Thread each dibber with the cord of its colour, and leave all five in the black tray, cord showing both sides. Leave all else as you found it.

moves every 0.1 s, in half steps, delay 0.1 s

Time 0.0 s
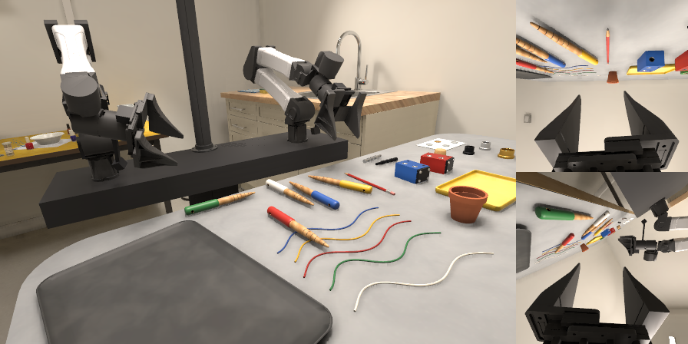C520 R450541407595528516506435576075 L554549439529549418592510538075

hold
L497498490503500501500
L490494475506498506494
L484488452513498511500
L473482425519496517490
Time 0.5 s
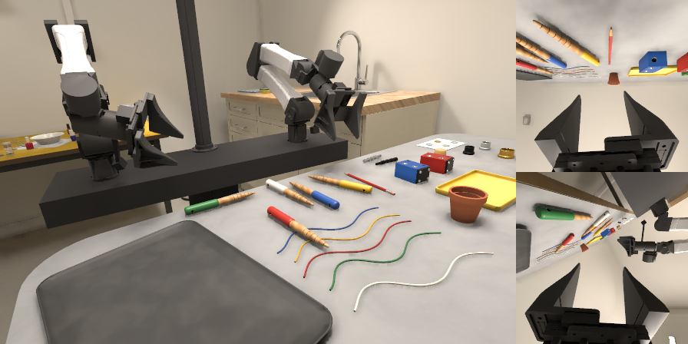C520 R450541407595528516506435576075 L552549437528552419592511539069

L466478404524496521500
L459476392527494523495
L453482393528496521500
L444498398529496518496
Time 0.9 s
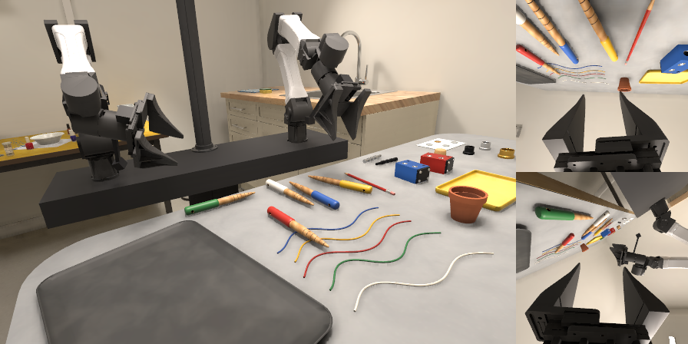C520 R450541407595528516506435576075 L546544419522567429589517543060

L435520411525496511500
L427538425521496504495
L422552432518496499500
L421556435517496497497
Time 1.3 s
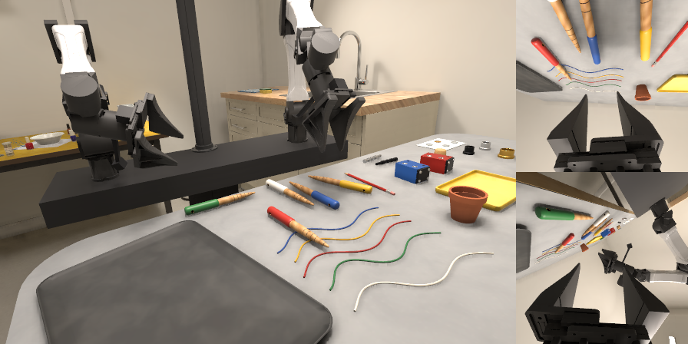C520 R450541407595528516506435576075 L534548403519577440587515547051

L419558436516496495500
L418558434516498495500
L419556436518498494500
L423554438518496494500
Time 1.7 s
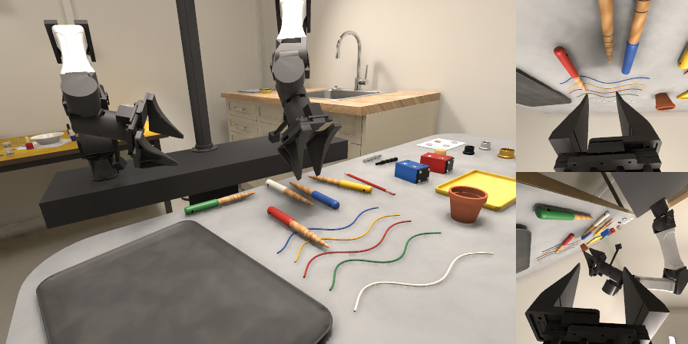C520 R450541407595528516506435576075 L518558390522582447586509549048

L433548448513496495500
L450540462510498497500
L469526479507498496500
hold
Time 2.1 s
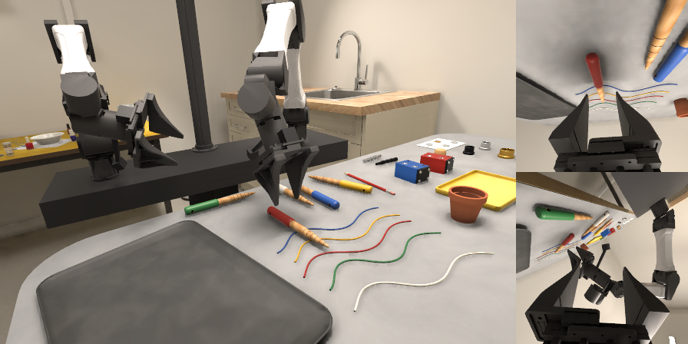C520 R450541407595528516506435576075 L507566381524585454586503551048

hold
hold
hold
L504508495
L508516491500498500500
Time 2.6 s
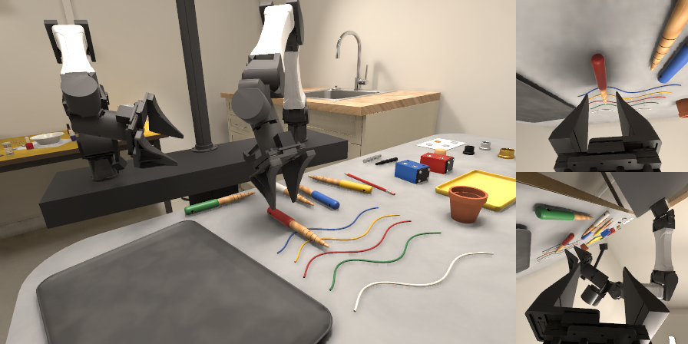C520 R450541407595528516506435576075 L506567380525585455586502551048

L512526484
L515532478499498503500
L511536482
L505534488
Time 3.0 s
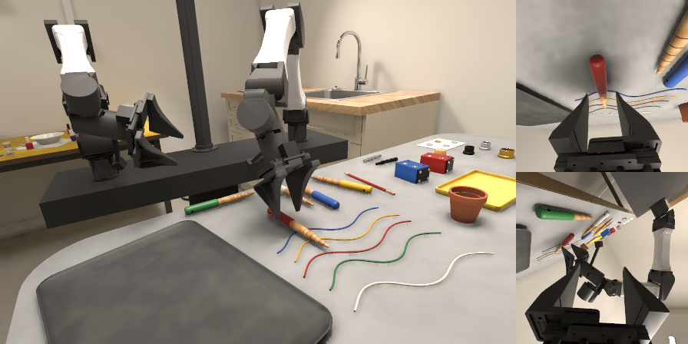C520 R450541407595528516506435576075 L508572377525586455585502553048

L501528495
L501522497
L499514498
hold
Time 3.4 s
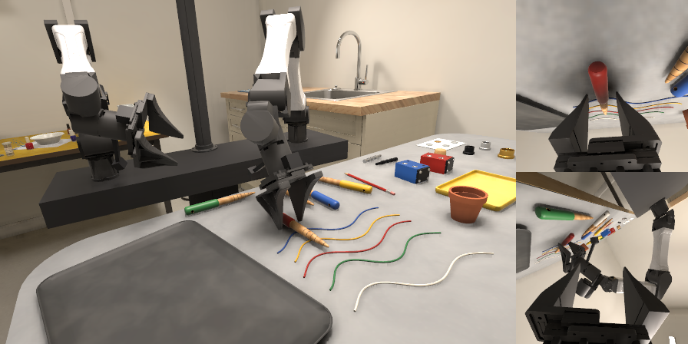C520 R450541407595528516506435576075 L508576376525586455585503553048

hold
L500504500500502500460
L500506500500502500460
L498506501500502500460
hold
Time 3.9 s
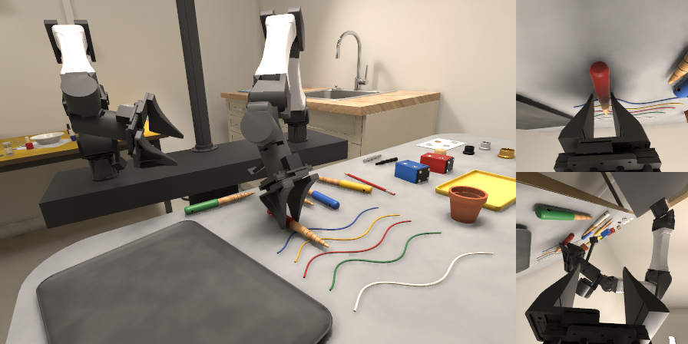C520 R450541407595528516506435576075 L508576375525585454585504553019

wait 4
L502494503
L503482505
L501464506
L498448501502506499500
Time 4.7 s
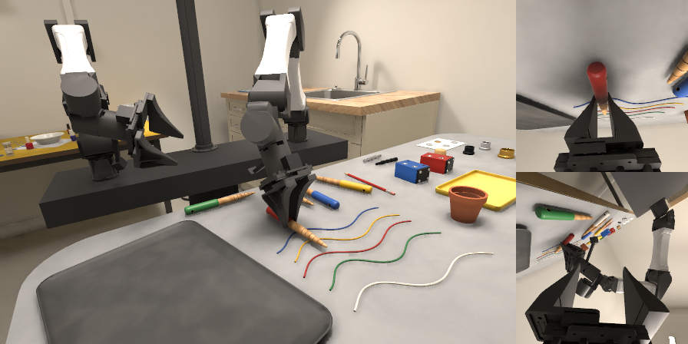C520 R450541407595528516506435576075 L508575376525586455585503552018

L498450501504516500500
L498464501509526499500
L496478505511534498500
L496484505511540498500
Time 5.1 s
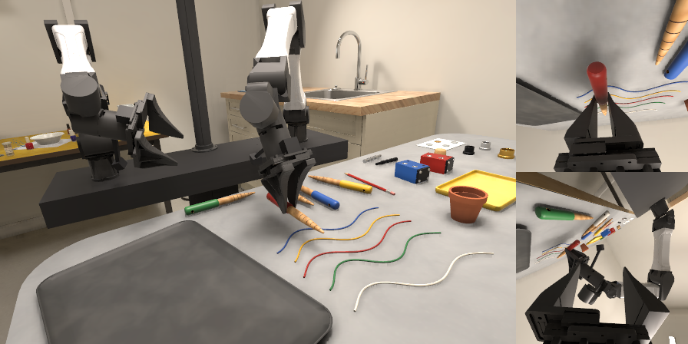C520 R450541407595528516506435576075 L508568376522587455589501545018

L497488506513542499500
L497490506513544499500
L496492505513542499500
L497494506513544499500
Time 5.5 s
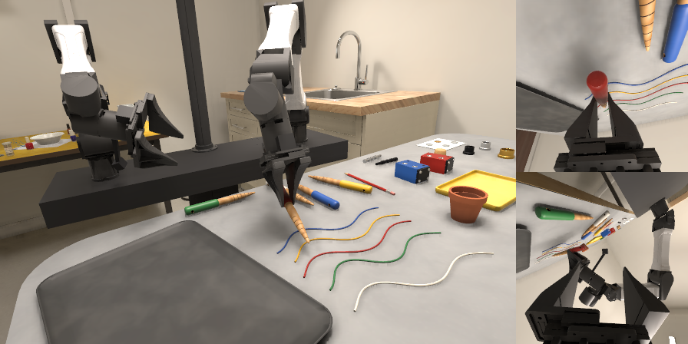C520 R450541407595528516506435576075 L507565377511590458598498521018

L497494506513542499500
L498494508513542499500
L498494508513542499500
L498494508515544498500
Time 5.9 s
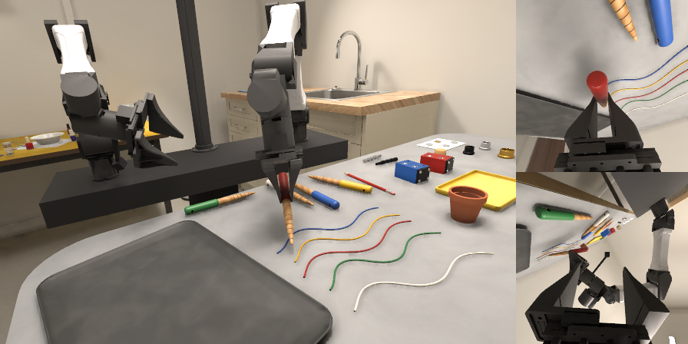C520 R450541407595528516506435576075 L507564378501593464600496494018

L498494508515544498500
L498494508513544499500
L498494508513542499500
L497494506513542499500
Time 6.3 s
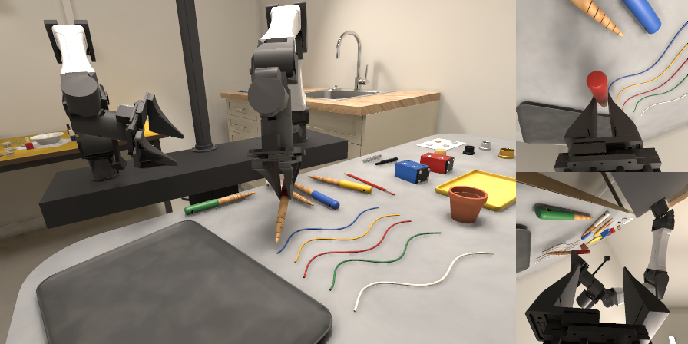C520 R450541407595528516506435576075 L506563380493596473594497466018

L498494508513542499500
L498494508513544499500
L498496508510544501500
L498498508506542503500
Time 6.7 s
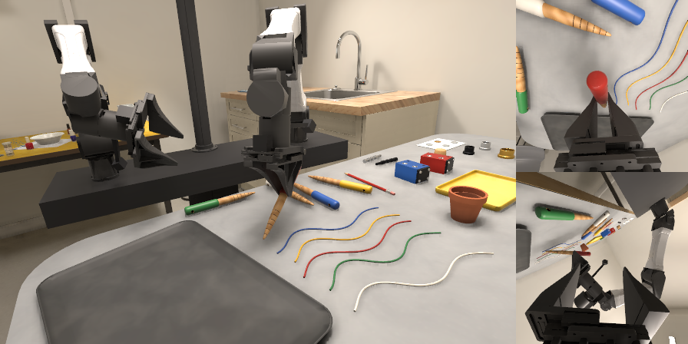C520 R450541407595528516506435576075 L506561381488598483582500443018

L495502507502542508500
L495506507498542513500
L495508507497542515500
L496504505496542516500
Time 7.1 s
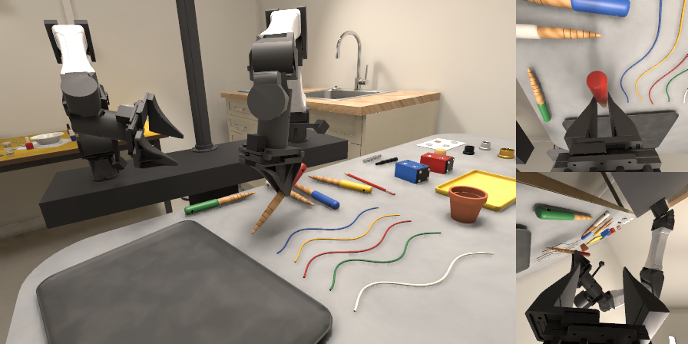C520 R450541407595528516506435576075 L505562382481598489564504423018

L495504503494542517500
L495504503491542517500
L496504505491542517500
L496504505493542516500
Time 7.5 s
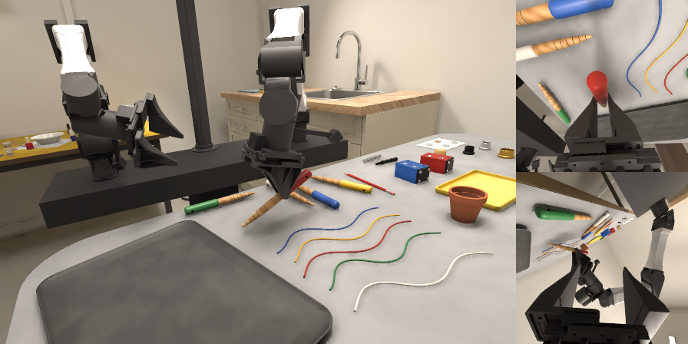C520 R450541407595528516506435576075 L505563384469595494540507409018

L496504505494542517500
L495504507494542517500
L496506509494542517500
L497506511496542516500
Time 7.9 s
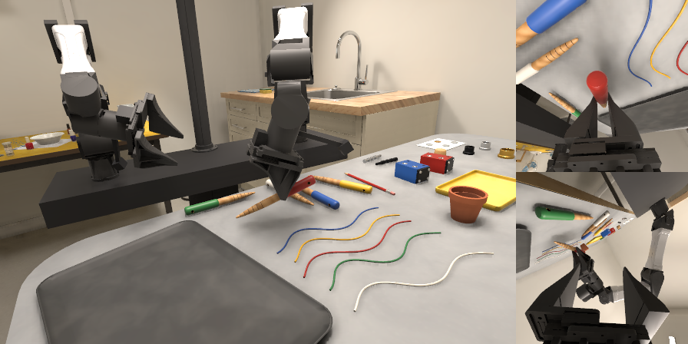C520 R450541407595528516506435576075 L504564384458591499514506401018

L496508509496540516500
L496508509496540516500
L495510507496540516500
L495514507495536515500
